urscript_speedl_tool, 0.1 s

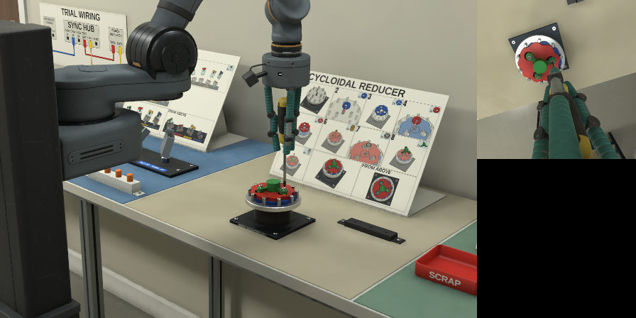R 103 466 1467, 1 100 0, 95 -1 -30, 26. Base. Camera 655, 0 32 95, 100 -1 0

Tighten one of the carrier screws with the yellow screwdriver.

speedl(in_tool([-0.003, 0.015, 0.000, 0.00, 0.01, -2.18]), a=5)
rq_move(255)
set_base([0.000, 0.000, 0.00])
